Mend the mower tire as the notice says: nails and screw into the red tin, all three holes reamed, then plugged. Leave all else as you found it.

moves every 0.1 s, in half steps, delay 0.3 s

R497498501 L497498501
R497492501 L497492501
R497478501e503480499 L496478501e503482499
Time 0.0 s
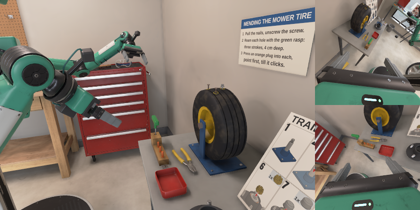C519 R464546372539569562571521432110e386577311 L471527528534559426420477445110e370537573

R496462499e500462500 L496462501e501464498
R496450499e500452500 L496450501e501452498
R496450501e503452499 L496450501e503452499
R497456501e500456500 L497456501e501456498
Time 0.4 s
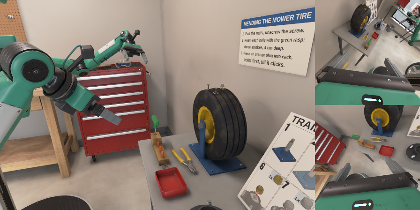C519 R464543373539569562571521432110e386575311 L471525528534559426420477445110e370536573

R497470501e497468501 L498470499e501468498
hold
hold
hold
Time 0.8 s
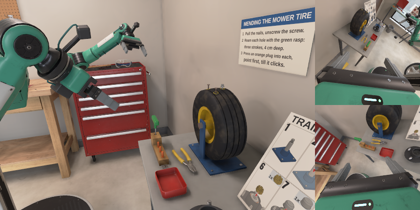C519 R464534372539569562571521432110e386566311 L471515528534559426420477445110e370526573

L497496501
hold
B502499498
B510495491
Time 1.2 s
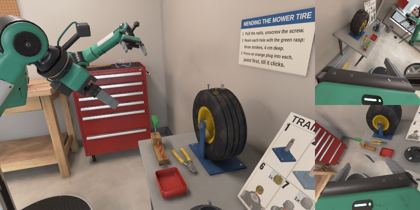C519 R464533373539569562571521432110e385564311 L471515528534559426420477445110e370525573

B523489480
B537482468
B547476458
R507502498 B553472452
B555471451
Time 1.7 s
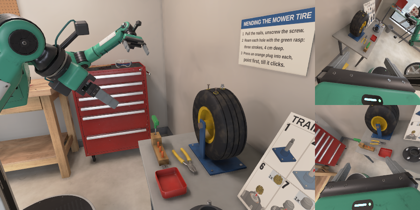C519 R465533370541568561569521431110e387564310 L477514525532558426418478447110e378525572

B552473454
B546476458
B537481466
B524488478
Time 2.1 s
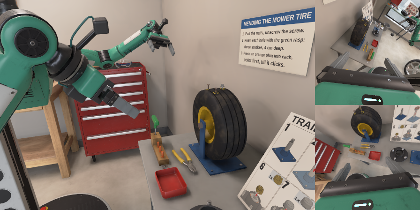C519 R482533354548569555559521422110e394564306 L513515506522559422412477458110e419525567

B511495490
hold
hold
hold
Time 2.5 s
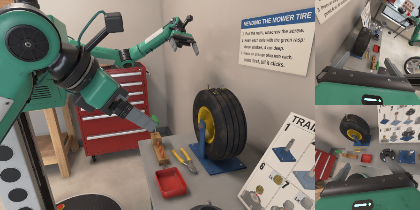C519 R491534341553569550551521417110e399564302 L537515489514559420408477467110e449525559

hold
hold
hold
hold
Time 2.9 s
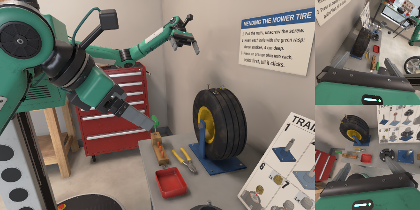C519 R489533341553569550551521417110e399564301 L536514489514559420408478467110e450525559

hold
hold
hold
R513496519496494494460
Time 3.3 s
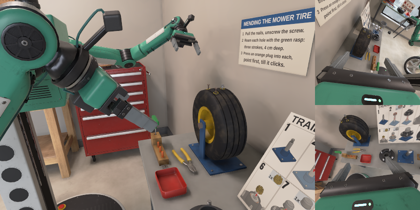C519 R490533341553569550551521417110e399564301 L537515489514559420408477467110e451525559

R528496540493486486460
R541494557489482479460
R548494565489478477460
R552492569488476475460
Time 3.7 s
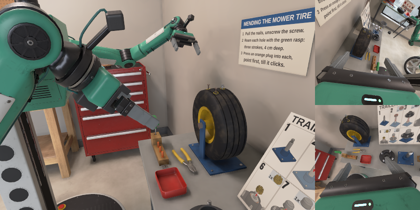C519 R492533343554568550554518418095e400564301 L537515489514559420408477467110e451525559

R554492571488476473467
R554492571488476471500
R554492571488476471500
R554494571488476473500
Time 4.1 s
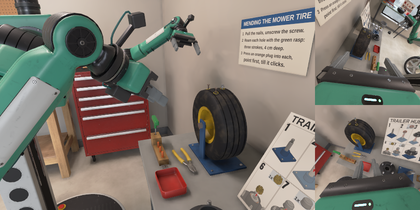C519 R503532356556564553568502427016e409562298 L537515489514559420408477467110e451525559

R554492573488476473500e564452476
R554492571488476473500
R554492571488474473500
R554492573488474473500
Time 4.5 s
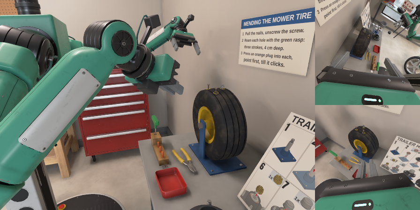C519 R515532371558558558578481440012e421556295 L537515489514559420408477467110e451525559

R554492573488476473500
R550492569490478475500
R546494563490478475500e570416494
R543494555491480477500e566454510
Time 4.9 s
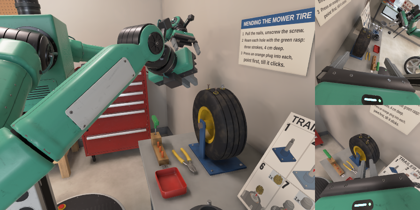C519 R526531386557553563582462458012e436544291 L537515489514559420408477467110e451525559

R541494551491482479500e564508530
R533494548493484482500
R525494542493486484500
R516496529495490490500
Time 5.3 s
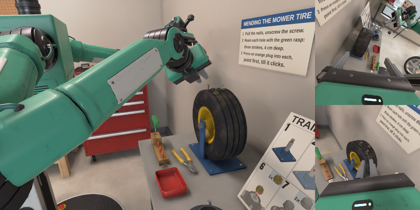C519 R536530398555549567580446474012e450529289 L537515489514559420408477467110e451525559

hold
R498496504
hold
hold
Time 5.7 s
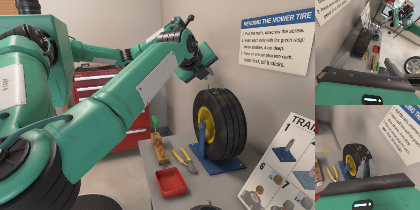C519 R542530405554547570576438483012e460536297 L537515489514559420408477467110e451525559

hold
hold
R496496500
hold
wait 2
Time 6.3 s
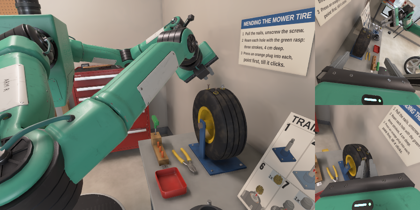C519 R542529405554547570576438483012e460536297 L537515489514559420408477467110e451525559

R500504504499498490500
R502508504497496482500
R502512506496494474500
R504514506494492470500
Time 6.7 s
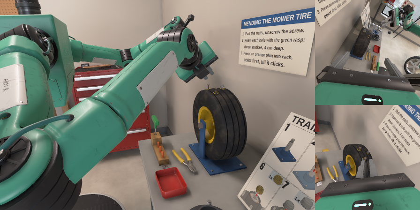C519 R542529405554547570576437483012e460536297 L537515489514559420408477467110e451525559

R505518508494490466500
R507518508494492466500
R505518508494492466500
R503516508494492466500
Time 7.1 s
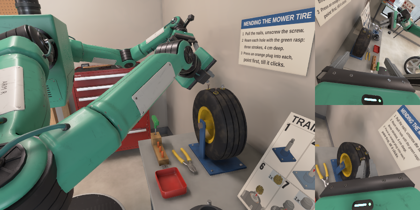C519 R543532406559539571563423490012e457538296 L537515489514559420408477467110e451525559

R504516506494490466500
R503516508494490466500
R505516508494492466500
R505516508494492466500
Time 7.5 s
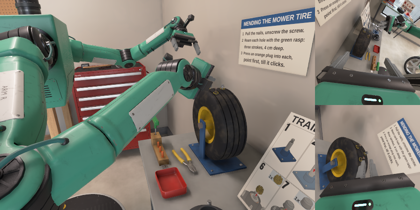C519 R545537408562527574543410497012e454542296 L537515489514559420408477467110e451525559

R503516508494492470500
R502512506496494474500
R500510506495494480500
R500506504497496484500
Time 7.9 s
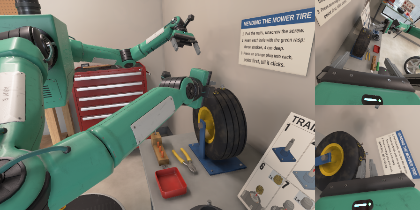C519 R546540410562515577520402504012e453543296 L537515489514559420408477467110e451525559

R500502502499498490500
hold
R496496502
hold
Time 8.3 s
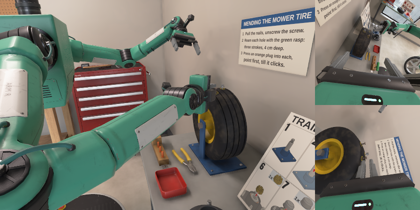C519 R547543410561509579506400507012e454540295 L537515489514559420408477467110e451525559

hold
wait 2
R496498504
hold
hold
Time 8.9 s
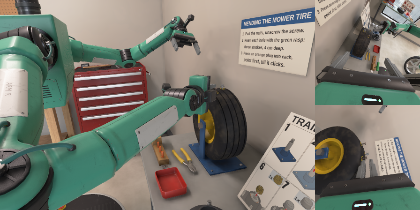C519 R547543410561508579505400507012e454540295 L537515489514559420408477467110e451525559

R496496502
hold
R498498504
R500500506
R501502510
R503502510
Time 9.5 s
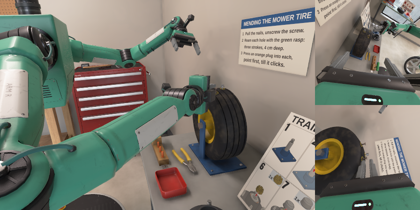C519 R547543411561508579505400507012e454541296 L537515489514559420408477467110e451525559

R503502510
R503502510
R503500510
R503498510
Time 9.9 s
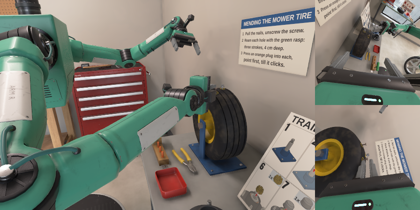C519 R548544412561508579505400507012e455543297 L537515489514559420408477467110e451525559

R503498510
R503498510
R503498512
R503498512
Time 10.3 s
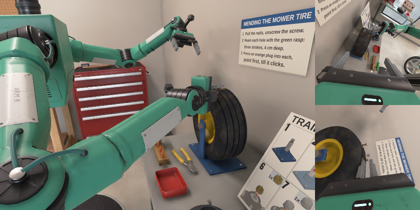C519 R549544414561508579505400507012e456545299 L537515489514559420408477467110e451525559

R503496512
R505496510
R505498510
R496498502
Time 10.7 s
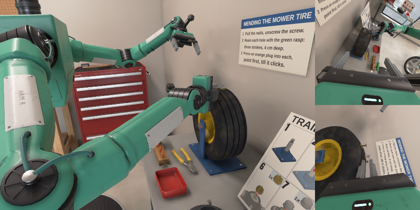C519 R550544416561508579505400507012e458547301 L537515489514559420408477467110e451525559

R498498500
R498498500
hold
hold
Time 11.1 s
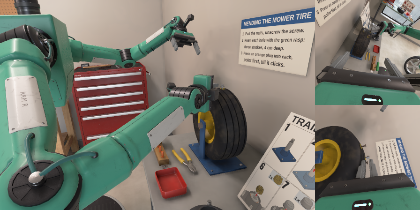C519 R551544417561509579505400507012e458548302 L537515488514559420408477467110e451525559

hold
R500498504
hold
R500498506
hold
R500498504
hold
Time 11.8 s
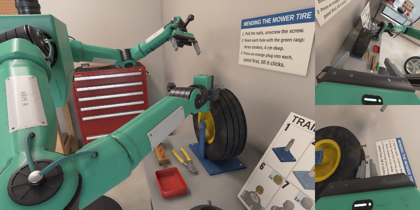C519 R551544417561508579505400507012e458548302 L537515489514559420408477467110e451525559

R500498504500500500487
hold
hold
hold
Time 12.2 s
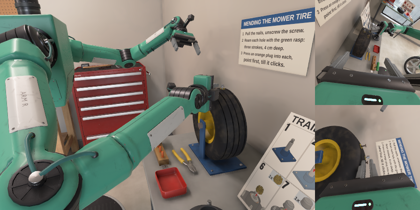C519 R551544417561509579505400507012e458548302 L537515489514559420408477467110e451525559

R500496506
R500488506506500494500
R500478504513500489500
R500460506513500491500
R500438506
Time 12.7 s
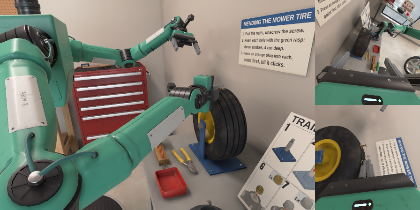C519 R551544417561508579505400507001e458548302 L537515488514559420408477467110e451525559

R500424506504500494500
R496446502
R498466500
hold
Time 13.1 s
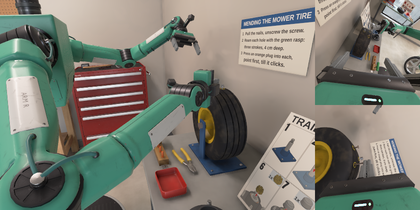C519 R551536417561501580501400501001e459548303 L537515489514559420408477467110e451525559

hold
hold
R481500487499504510500
R466500472501506520500
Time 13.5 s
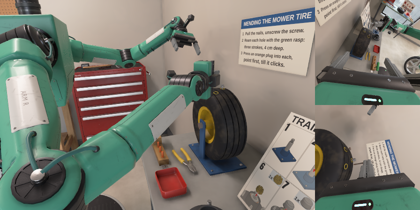C519 R552531417561500580500400500001e460547303 L537515489514559420408477467110e451525559

R452502459500510528500
R447506455500512532500
R445514455502512536500
R449520457502512538500
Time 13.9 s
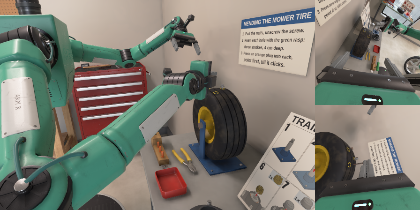C519 R548531413563505578509400499001e456549301 L537515489514559420408477468110e451525559

R452530459502512538500
R454538463502512538500
R458546467500512536500
R460552471500512536500
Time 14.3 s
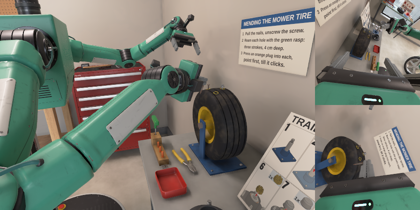C519 R537535404566521572534406496001e445548296 L537515489514559420408477467110e451525559

R464560474502512538500
R465568478502514538500
R467572480500514538500e476504495
R467574482500512536500e480502497
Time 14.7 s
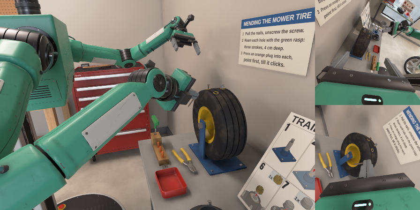C519 R529545397564538567557418491001e435548292 L537515489514559420408477467110e451525559

R469576480500512536500
R469576482502512538500
R467576482502512538500
R467576482500512538500
